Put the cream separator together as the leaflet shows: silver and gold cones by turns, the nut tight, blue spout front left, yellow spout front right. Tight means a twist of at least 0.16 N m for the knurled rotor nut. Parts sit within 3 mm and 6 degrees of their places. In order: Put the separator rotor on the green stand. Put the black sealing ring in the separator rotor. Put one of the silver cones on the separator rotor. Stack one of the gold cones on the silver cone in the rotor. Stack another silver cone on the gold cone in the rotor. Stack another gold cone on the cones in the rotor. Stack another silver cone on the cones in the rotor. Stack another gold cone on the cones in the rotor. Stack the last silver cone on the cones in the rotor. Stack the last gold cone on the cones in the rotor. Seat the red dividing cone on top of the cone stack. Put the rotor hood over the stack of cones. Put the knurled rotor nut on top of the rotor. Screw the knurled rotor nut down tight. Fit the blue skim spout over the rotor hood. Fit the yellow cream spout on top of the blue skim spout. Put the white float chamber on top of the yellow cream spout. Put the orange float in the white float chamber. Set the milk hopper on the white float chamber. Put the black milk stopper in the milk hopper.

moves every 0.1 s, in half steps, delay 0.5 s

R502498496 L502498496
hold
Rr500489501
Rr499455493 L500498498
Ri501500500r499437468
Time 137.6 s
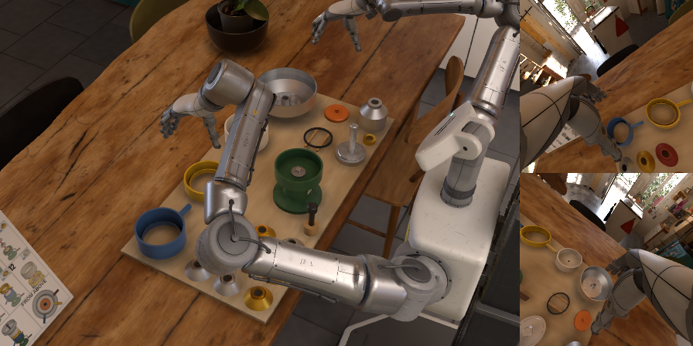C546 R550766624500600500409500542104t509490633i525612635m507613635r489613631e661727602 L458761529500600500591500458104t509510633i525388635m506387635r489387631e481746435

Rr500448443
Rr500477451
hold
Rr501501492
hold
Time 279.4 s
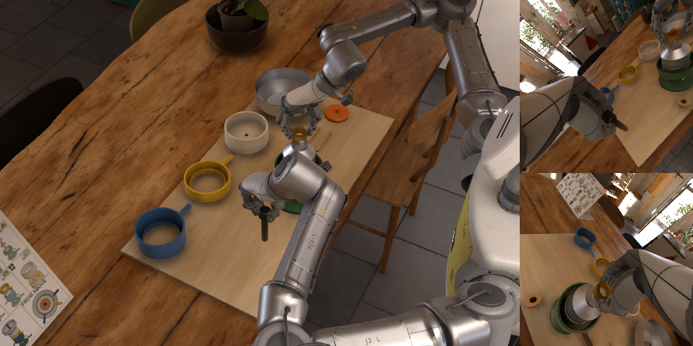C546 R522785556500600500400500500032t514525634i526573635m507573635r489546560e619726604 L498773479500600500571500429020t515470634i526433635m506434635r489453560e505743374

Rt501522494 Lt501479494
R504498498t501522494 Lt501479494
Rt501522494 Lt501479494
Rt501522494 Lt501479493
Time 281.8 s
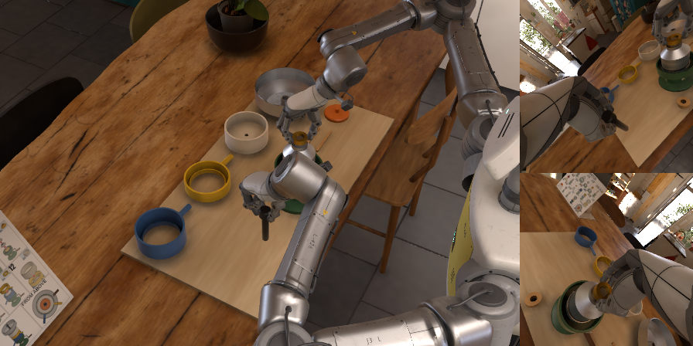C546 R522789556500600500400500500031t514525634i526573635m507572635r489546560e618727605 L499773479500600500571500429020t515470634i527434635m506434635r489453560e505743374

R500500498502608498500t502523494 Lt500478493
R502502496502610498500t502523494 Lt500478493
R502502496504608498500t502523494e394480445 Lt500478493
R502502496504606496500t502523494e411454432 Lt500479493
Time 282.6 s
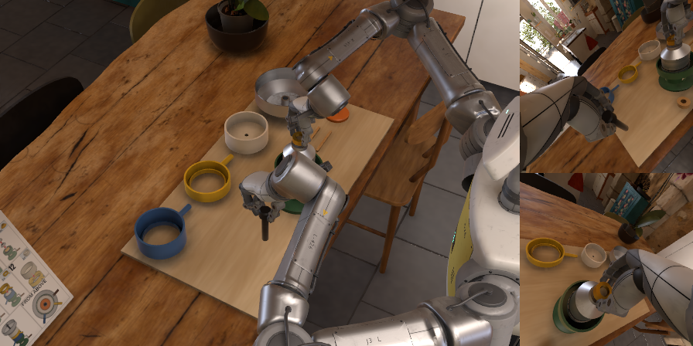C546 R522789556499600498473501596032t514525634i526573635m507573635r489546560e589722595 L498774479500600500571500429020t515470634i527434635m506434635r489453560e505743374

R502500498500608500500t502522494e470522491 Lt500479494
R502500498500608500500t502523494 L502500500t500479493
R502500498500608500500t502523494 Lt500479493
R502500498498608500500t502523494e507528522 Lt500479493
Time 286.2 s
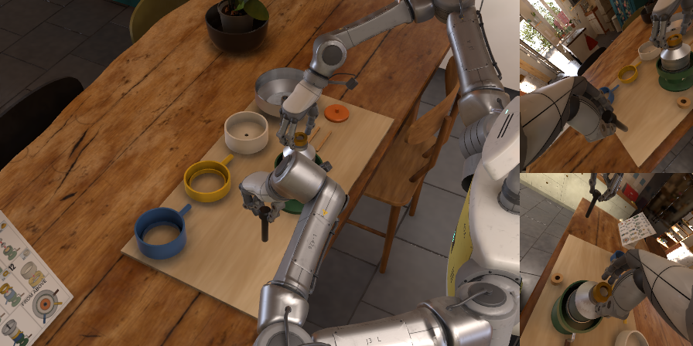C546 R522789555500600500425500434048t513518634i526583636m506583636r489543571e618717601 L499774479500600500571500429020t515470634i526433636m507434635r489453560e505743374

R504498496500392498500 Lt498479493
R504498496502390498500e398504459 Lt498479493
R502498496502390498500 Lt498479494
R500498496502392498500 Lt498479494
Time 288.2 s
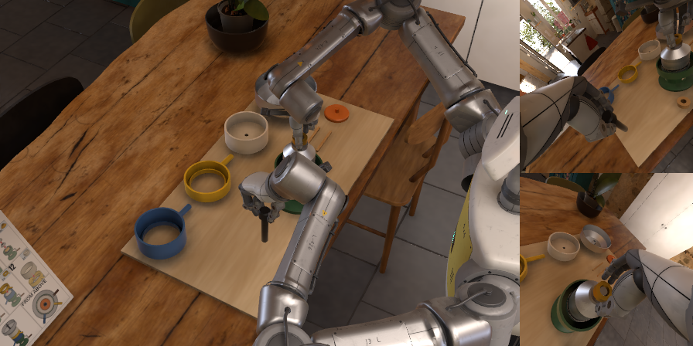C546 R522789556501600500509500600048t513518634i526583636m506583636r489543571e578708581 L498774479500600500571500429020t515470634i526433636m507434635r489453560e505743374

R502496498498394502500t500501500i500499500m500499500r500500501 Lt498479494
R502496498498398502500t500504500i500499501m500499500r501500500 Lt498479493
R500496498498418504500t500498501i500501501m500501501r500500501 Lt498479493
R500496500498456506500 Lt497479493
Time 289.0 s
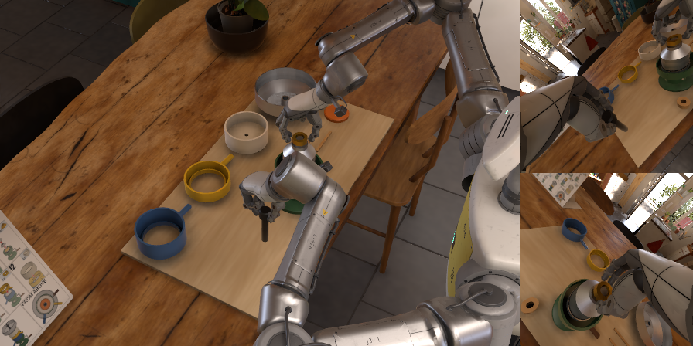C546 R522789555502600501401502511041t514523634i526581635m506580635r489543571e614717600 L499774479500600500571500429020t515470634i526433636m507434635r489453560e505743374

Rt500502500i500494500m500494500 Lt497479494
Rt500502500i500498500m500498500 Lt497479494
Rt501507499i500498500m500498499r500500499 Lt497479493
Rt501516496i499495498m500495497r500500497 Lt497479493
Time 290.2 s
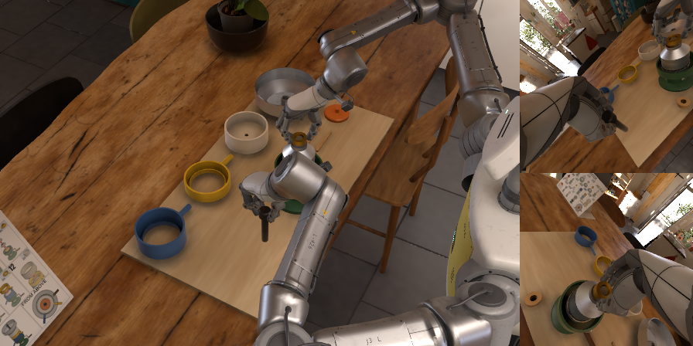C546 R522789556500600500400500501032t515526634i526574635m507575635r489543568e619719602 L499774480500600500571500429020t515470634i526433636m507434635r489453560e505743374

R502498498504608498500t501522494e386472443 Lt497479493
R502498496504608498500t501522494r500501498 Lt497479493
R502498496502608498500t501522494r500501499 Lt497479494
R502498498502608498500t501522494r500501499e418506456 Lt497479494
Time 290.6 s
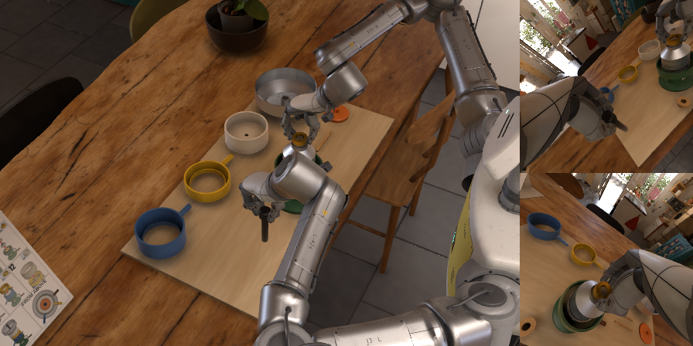C546 R522789556500600499420501560032t514526634i526574635m507574635r489544564e608713598 L499774479500600500571500429020t515470634i526433636m507434635r489453560e505743374

R504498498502608498500t501521494e430502455 Lt497479494
R504498496502608498500t501522494e444500459 Lt497479493
R502498496500608498500t501522494 Lt497479493
R502498498500608500500t501521494e468524491 Lt497479493
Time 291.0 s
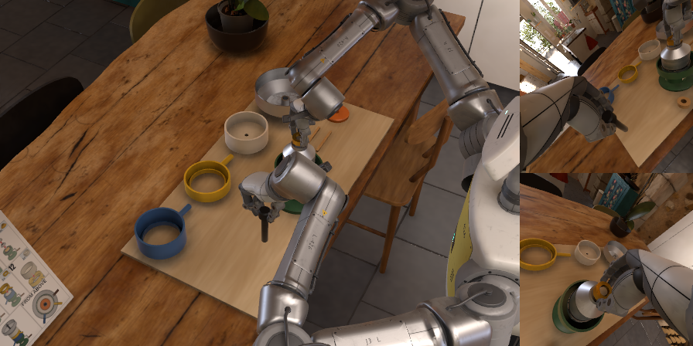C546 R522789556500600499486501599032t514526634i526574635m507574635r489546561e587708587 L498774479500600500571500429020t515470634i526433636m507434635r489453560e505743374

R504498498500608500500t501521494 Lt497479494
R502498498500606500500t501521494 Lt497479494
R502498498500604500500t501521494 Lt497479494
R502498498500604500500t501521494 Lt497479493
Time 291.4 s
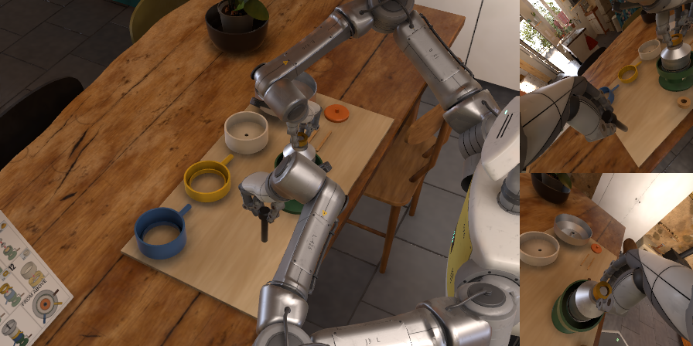C546 R522789555500600500561500579032t515526634i526574635m507575635r489546560e574708578 L498774479500600500571500429020t515470634i526433636m507434635r489453560e505743374

R502498498498606502500t501521494 Lt497479493
R502498498498606502500t501521494 Lt496479493
R504498498498606502500t501521494 Lt496479494
R502498498500608502500t501521494e568504541 Lt496479494
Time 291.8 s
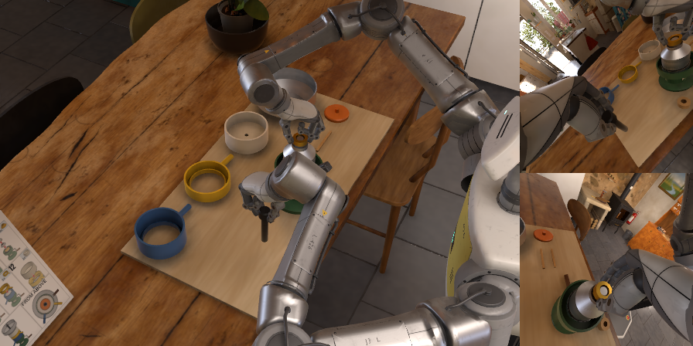C546 R522789555500600501599500512032t515526634i526574635m507575635r489546560e570713579 L498774479500600500571500429020t515470634i526433636m507434635r489453560e505743374

R502498498500608502500t501521494 Lt496479494
R502498498500606502500t501521494 Lt496479493
R502498498500606504500t501521494 Lt496479493
R502498498500606504500t501521495 Lt496479493
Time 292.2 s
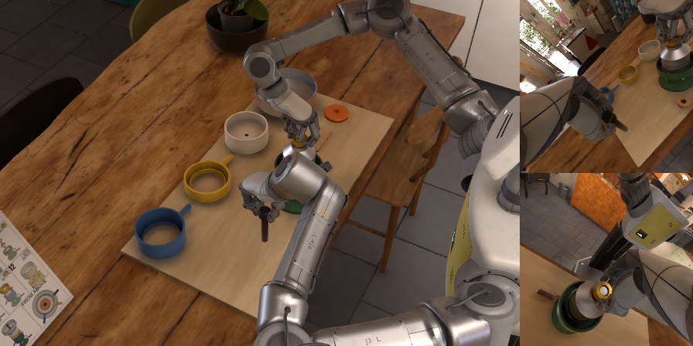C546 R522789555501600501579500438032t515526634i526574635m507574635r489546560e577718586 L498774479500600500571500429020t515470634i526433636m507434635r489453560e505743374

R502498498500606504500t501521495e593506524 Lt496479493
R502498498500606504500t501521494 Lt496479494
R502496496500594504500t500514497i499494498m500494498e566502511 Lt496479494
R502496496500562504500t500503500i500499500m500499500 Lt496479494
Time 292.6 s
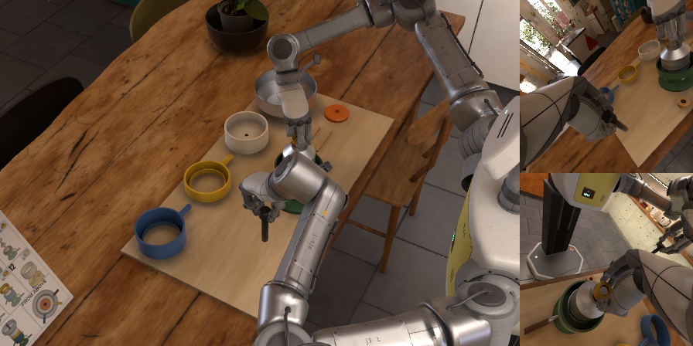C546 R522789555502600501511501401032t515526634i526574635m507574635r489546560e593718595 L499774479500600500571500429020t515470634i526433636m507434635r489453560e505743374

R500496496500528504500t500499500i500501500m500501500 Lt496479493
Lt496479493
Ri500501500m500501500 Lt496479493
Rt500501499i500502500m500502500 Lt496479494
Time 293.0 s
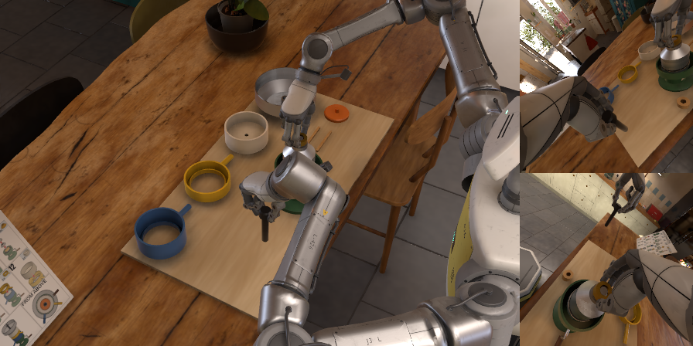C546 R522789556502600500438501422032t514526634i526574635m507574635r489546560e612718600 L499774479500600500571500429020t515470634i526433636m507434635r489453560e505743374

Rt500498499i500504500m500504500 Lt496479494
Rt500497499i500506500m500505500r500498504 Lt496479494
Rr500497507 Lt496479493
Rt500498500i500503500m500503500r500498507 Lt496479493
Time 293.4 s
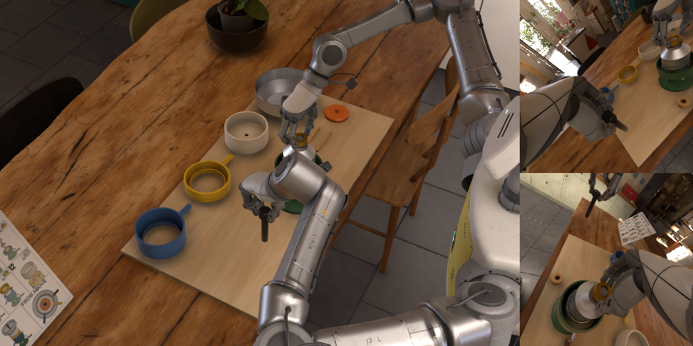C546 R522789555500600500423500436036t514522634i526575635m507575635r489546560e618718601 L498774479500600500571500429020t515470634i526433636m507434635r489453560e505743374

Ri500503500m500503500r500499506 Lt496479493
R502498498500480500500t500499501i500502500 Lt496479493
R502500498502440498500r500500503 Lt496479493
R502500498502406498500 Lt496479494
R500500496498394500500 Lt496479494
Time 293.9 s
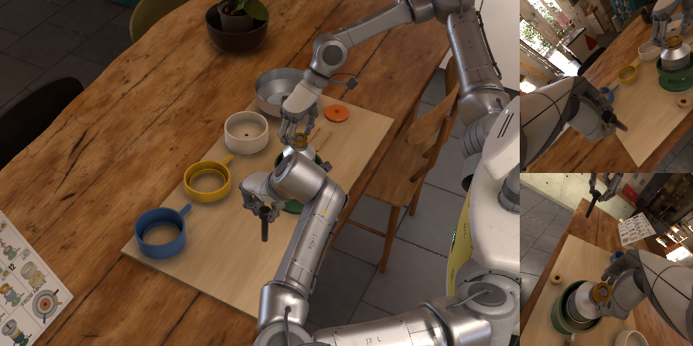C546 R522789555500600500424500435044t514520633i526581635m507580635r489544564e618718601 L498774479500600500571500429020t515470634i526433636m507434635r489453560e505743374

R502500494498392500500e403514484 Lt496479494
R502498494500392498500 Lt496479493m500508497
R502496494502390498500 Lt496479493
R502498496502392498500 Lt496479493
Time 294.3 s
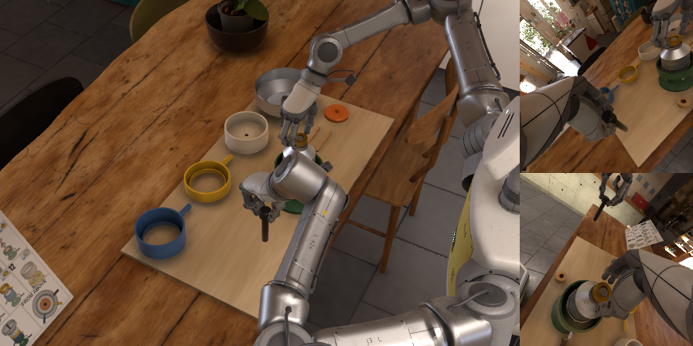C546 R522789555500600501438501422049t513518634i526583635m507583635r489543570e615720602 L499774479500600500571500429020t515470634i526433636m507434635r489453560e505743374

R504500498502392498500e404502456 Lt496479493m499509496
R504498498502392498500 Lt495479493
R502496496502392498500 Lt495479493
R502498496504392498500e436490455 Lt495480494i499512496
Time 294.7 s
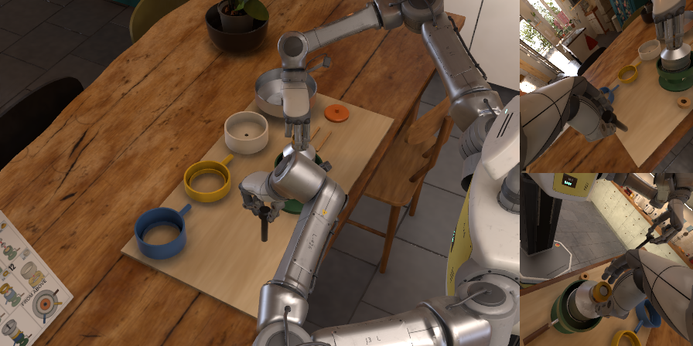C546 R522789555499600500512500401049t513518634i526583635m507583635r489543571e597723599 L498774480500600500571500429020t515470634i526433636m507434635r489453560e505743374

R502498496504392498500e448470450 Lt495480494
R502496498504392498500e462446444 Lt495479494
R502496500504390500500e476444451 Lt495479493i498511496
R502496500504390500500 Lt495479493
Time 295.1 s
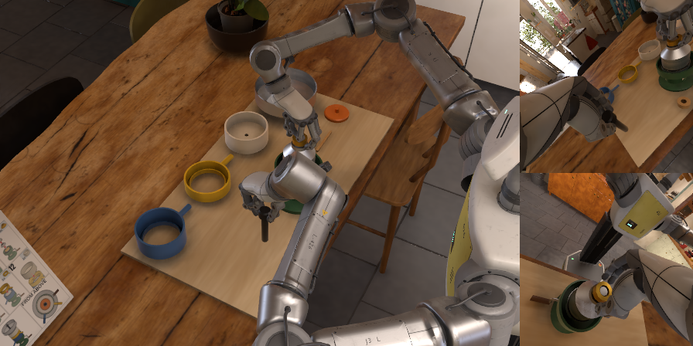C546 R522789555499600499579500439049t513518634i526583635m507583635r489543571e580724591 L498774479500600500571500429020t515469634i526433636m506434636r489453560e505743374

R504496500502392500500e505468484 Lt495479493
R502496500502392500500 Lt495479493
R502496502502392500500 Lt495479493i497511496
R502498500502390500500 Lt495479493
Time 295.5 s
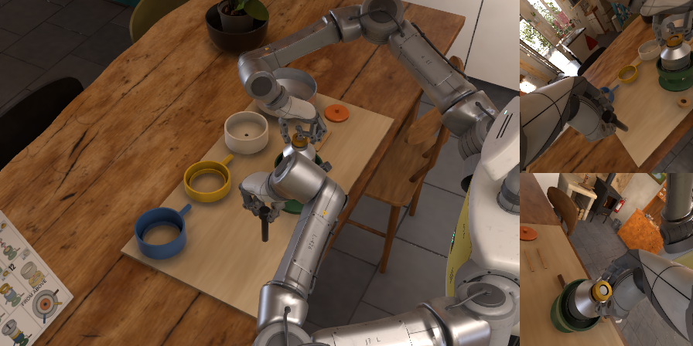C546 R522790555500600499599500514049t513518634i526583635m507583635r489543571e571717582 L498774479500600500571500429020t515470634i527434636m506434635r489453560e505743374

R502498500502392502500e555484527 Lt495479493
R500496500500392502500 Lt495479493
R500496500500392502500 Lt495479493
R502496500500392502500 Lt495479493
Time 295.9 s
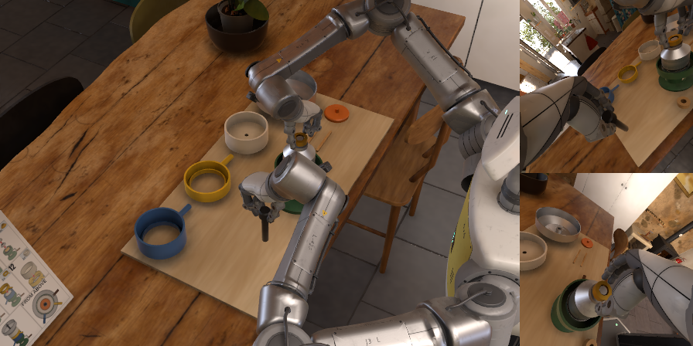C546 R523789555500600499559501581049t513518634i526583635m507583635r489543571e573709579 L498774479500600500571500429020t515469634i527434636m506434635r489453560e505743374

R502496498500392502500t500502500i500498500m500497500 Lt495479493
R502498498500392502500t500506499m500498500 Lt495479493
R502498498498392502500t500502500i500499500m500499500 Lt495479493
R502498498496396502500t500503500i500498500m500499500 Lt495479493
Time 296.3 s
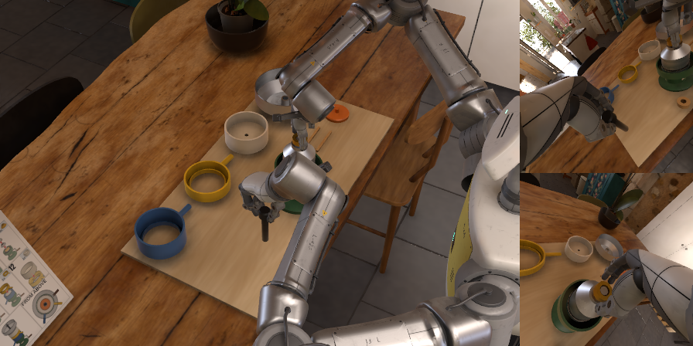C546 R522789556501600499483501599049t513518634i526583635m507583635r489543571e585706585 L498774479500600500571500429020t515469634i526434636m506434635r489453560e505743374

R500496500496414504500t500499500i500499500 Lt495480493
R500496502498452506500 Lt495480493
R500496500498484504500 Lt495479494
Lt495479494m500508497
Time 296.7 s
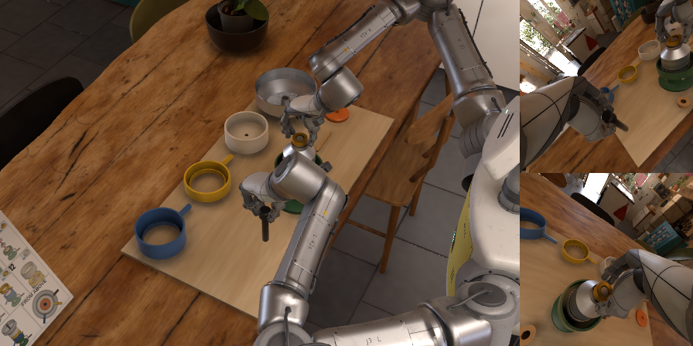C546 R522789555502600501418501557045t514521634i526582635m507581635r489543571e604712596 L499774479500600500571500429020t515469634i526434636m506434635r489453560e505743374

Rt500502500i500498500m500498500 Lt495479494
Rt501504500i500495500m500495500 Lt495479493
Lt495479493
Rt500499500i500495500m500495500 Lt495479493
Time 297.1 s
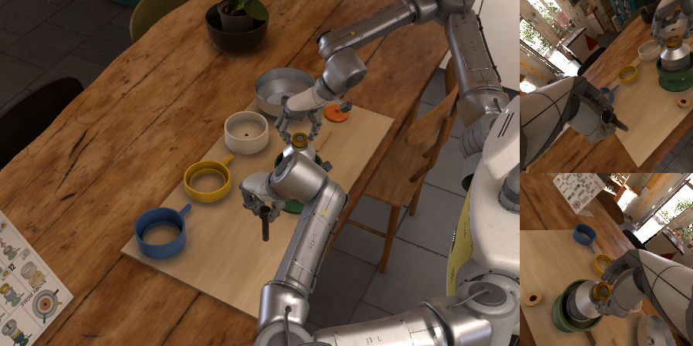C546 R522789556501600501400501501043t514522634i526580635m507580635r489543571e618719602 L499774480500600500571500429020t515470634i526434635m506434635r489453560e505743374

Rt500501500i499500500m499500500 Lt495479493
Rt500508499i499497499m500498499r500500499 Lt495479493
Rt501516497i499494499m500494498r500500497 Lt495480493
Rt502522495i499491498m500491497 Lt495480493
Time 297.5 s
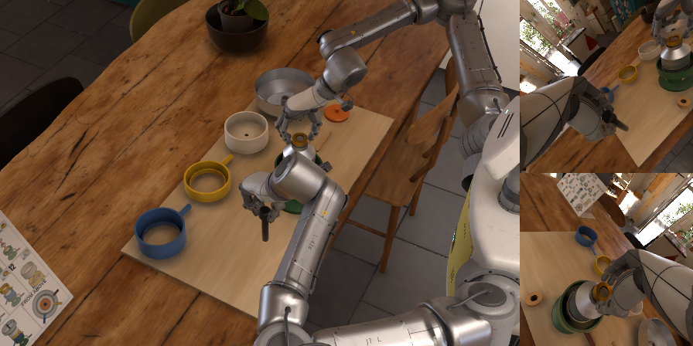C546 R522789556500600500400500500039t514523634i526578635m507578635r489543571e619720602 L498774479500600500571500429020t515470634i526434635m507434635r489453560e505743374

R502498498500512500500t501520495i499491498r500500497 Lt495480493
R502500496500546500500t502521494i499489497m500491497r500500497e467476484 Lt495480494
R500498496502580500500t502521494r500500497 Lt495480494
R500498496502600500500t501520495r500501497 Lt495480494
R500498496502606500500t501520495r500501497 Lt495479494
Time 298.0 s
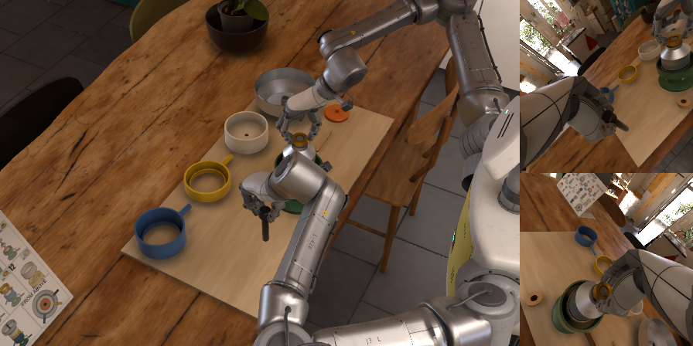C546 R522789556500600500400500500033t514525634i525575635m507574635r489543570e619720602 L498774479500600500571500429020t515469634i526434635m507434636r489453560e505743374

R500498498502608498500t501521495r500501497e384462449 Lt495479494
R500498498502608498500t502521495r500501497 Lt495479493
R502498496504608498500t502521495 Lt495479493
R502498496504608498500t502521494r500501498e402494446 Lt495479493
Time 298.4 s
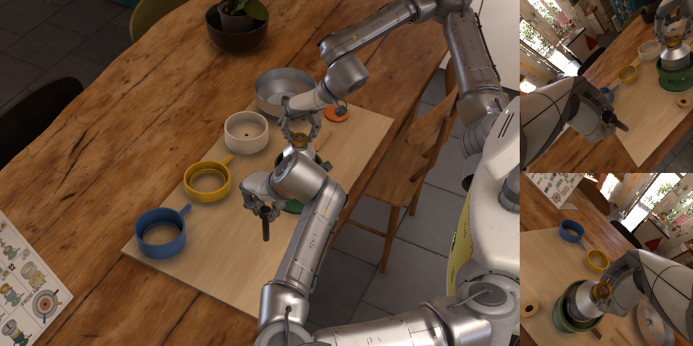C546 R522789556500600499405501531032t515526634i526574635m507574634r489543566e613716600 L499774479500600500571500429020t515470634i526434635m507434635r489453560e505743374

R502498496502608498500t502521494r500501499 Lt495480493
R502498496502606498500t502521494e430506459 Lt495480494m500509496
R502498496500606498500t502521494r500501500e442500459 Lt495480494
R502498496500608498500t502521494 Lt495479494
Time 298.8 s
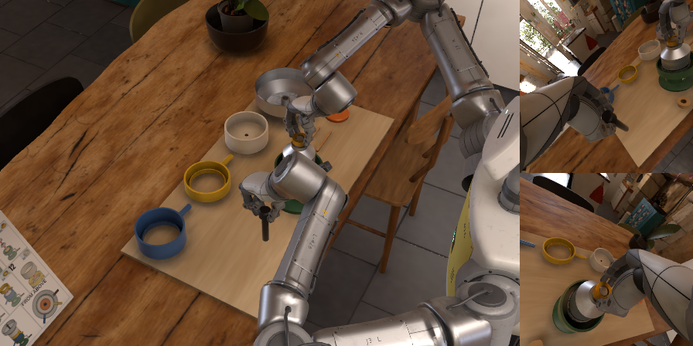C546 R522789556500600498455501589032t514526634i526574635m507573634r489545562e593709590 L498774479500600500571500429020t515470634i526434635m507434635r489453560e505743374

R502498496500608500500t502520494e465522486 Lt495479493
R502498498500606500500t502520495m499490497 Lt495479493
R502498498500606500500t502520495 Lt495479493
R502498498500608500500t502520495e499528518 Lt495479493
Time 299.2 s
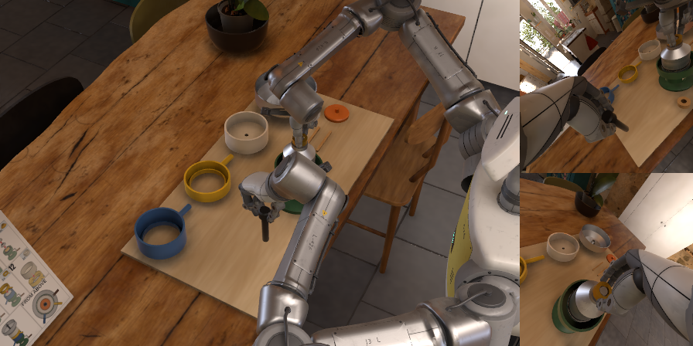C546 R522789556500600500531500595032t515526634i526574635m507574635r489546560e577709581 L498774479500600500571500429020t515470634i526434635m507434635r489453560e505743374

R502498498500606500500t502520495 Lt495479494
R502498496498606500500t502521495 Lt495479494
R502498498498606502500t502521495 Lt495479493
R502498498500606502500t502521495m500491497 Lt495479493
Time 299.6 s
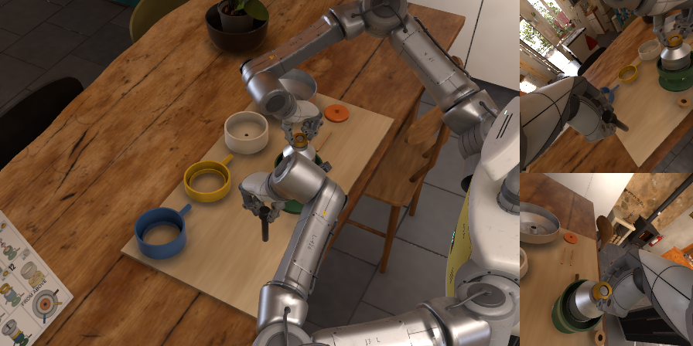C546 R522789555500600500589500545032t515526634i526574635m507574635r489547560e570711578 L498774479500600500571500429020t515470634i526434635m507434635r489453560e505743374

R502498498500606502500t502521495 Lt495479493
R502498498498606502500t502521494 Lt495479493
R502498498498606502500t502521494 Lt495479493
R502498498500606502500t502521494 Lt496479493
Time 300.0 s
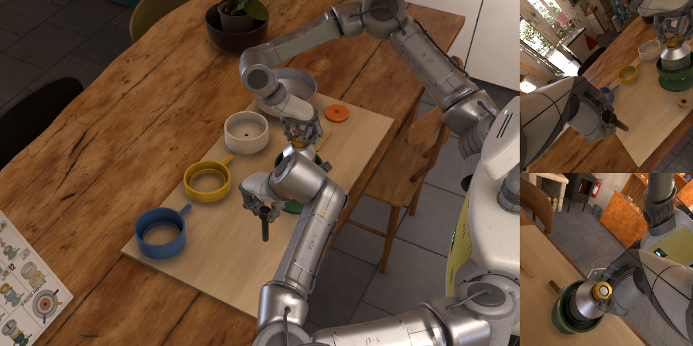C546 R522789555501600501595500468032t515526634i526574635m507573635r489547560e573716583 L498774479500600500571500429020t515470634i526434635m507434635r489453560e505743374

R502498496500608504500t502521495 Lt496479494
R502498496500608504500t502521495e593502524 Lt496479494
R502498498500606504500t502521494e585508520 Lt496479493
R502498498500600504500t501516496i499492498m499493498 Lt496479493
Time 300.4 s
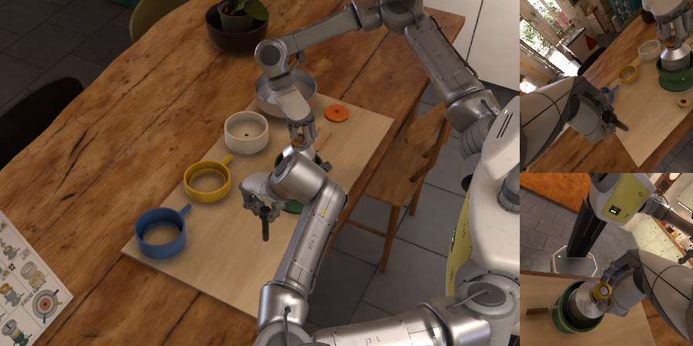C546 R522790555501600501544500410032t515526634i526574635m507573635r489547560e587718593 L498774479500600500571500429020t515470634i526434635m507434635r489453560e505743374

R500496496500568504500t500506499i500497499m500498499e542502506 Lt496479493
R500496496500532504500t500499500i500501500m500501500 Lt496479493
R500498496500510502500 Lt496479493
Ri500501500m500501500 Lt496479494
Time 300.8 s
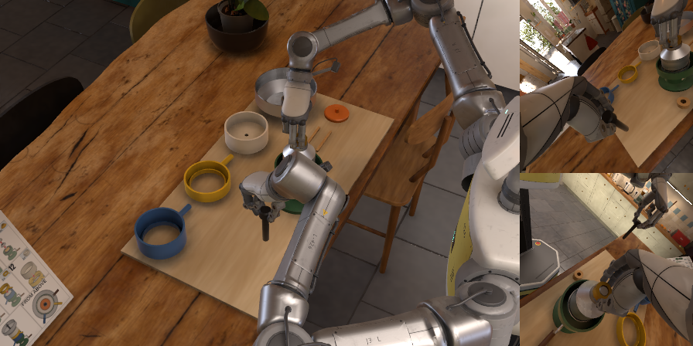C546 R522790555502600501466501406032t514526634i526574635m507573635r489547560e607718599 L499774479500600500571500429020t515470634i526434635m507434635r489453560e505743374

Rt500501500i500502500m500501500 Lt496479494
Rt500498500i500504500m500503500 Lt496479493
Rt499497499i500505500m500506500r500499503 Lt496479493
Rr500497506 Lt496479493
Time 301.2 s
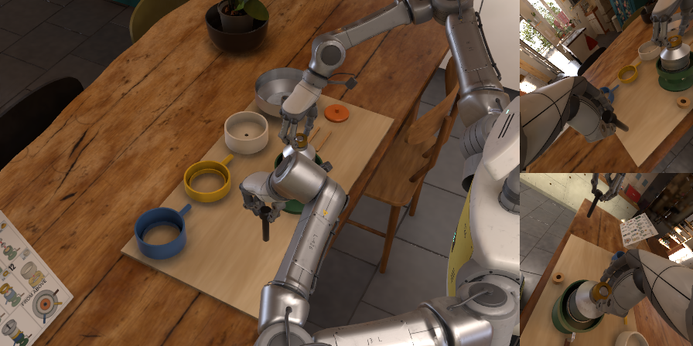C546 R522790555501600500424500435034t514524634i526574635m507574635r489547560e617719601 L499774479500600500571500429020t515470634i526434635m507434635r489453560e505743374

Rt500499500r500497507 Lt496479493
Rt500498501i499503501m500503501r500498506 Lt496479493
R502498498500494500500r500500505 Lt496479494
R502498498500456500500t500499500i500502500 Lt496479494
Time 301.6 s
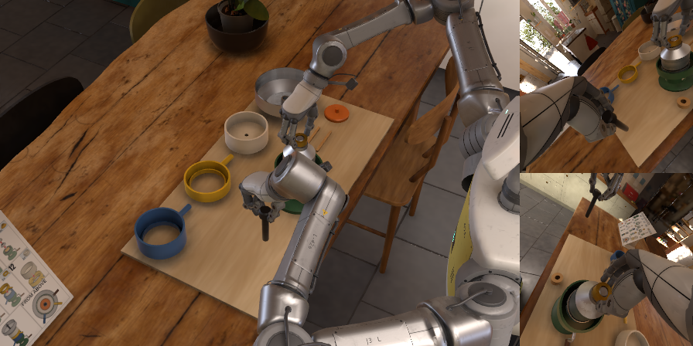C546 R522790555500600500424500435038t514522634i526577635m507575635r489547560e618719601 L499774479500600500571500429020t515470634i526434635m507434635r489453560e505743374

R502498496502416500500m500501500 Lt496479493
R500500496500396500500 Lt496479493
R500500496498392498500 Lt496479493
R502498496500392498500e397510477 Lt496479493
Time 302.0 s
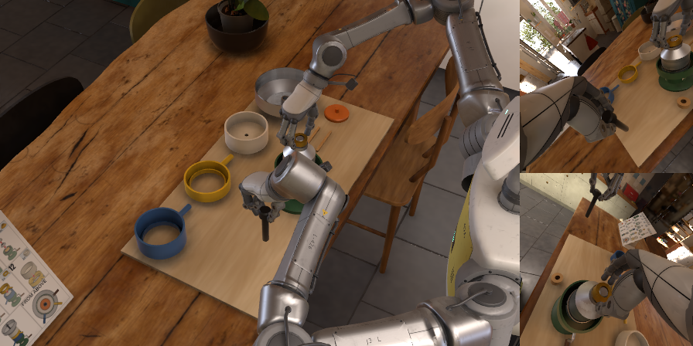C546 R522790555500600500424500435045t513519634i526581635m507581635r489543568e618719601 L498774479500600500571500429020t515470634i526434635m507434635r489453560e505743374

R502496494500390500500 Lt496479494
R504496494500390498500 Lt496479494
R504500496502392498500e400504457 Lt496479493
R502500498502392498500 Lt496479493
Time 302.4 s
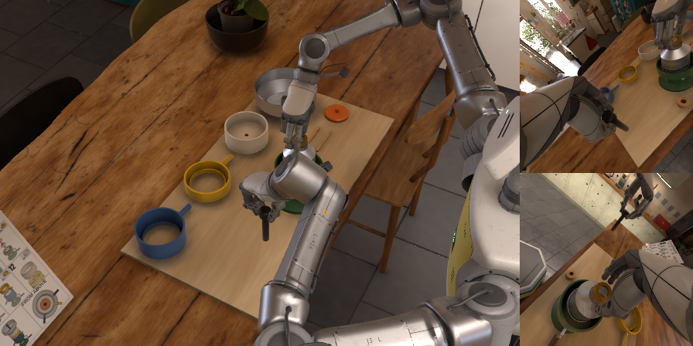C546 R522790555500600501465501406048t513518634i526583635m507583636r489544571e608723602 L499774480500600500571500429020t515470634i526434635m507434635r489453560e505743374

R502498498502392498500 Lt496479493
R502496496504390498500 Lt496479493
R502496496504390498500e442472449 Lt496479494
R502498498504392498500e458446444 Lt496479494
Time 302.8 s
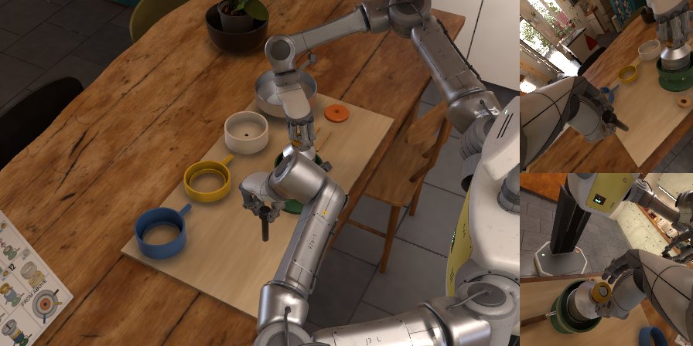C546 R522789555499600499543500410048t513518634i526583635m507583636r489544571e589725596 L498774479500600500571500429020t515470634i526434635m507434635r489453560e505743374

R502496498504392500500e472442449 Lt496479493
R504496498502392500500e488444457 Lt496479493
R504496500502392498500e499448468 Lt496479493
R502496502502390500500 Lt496479493
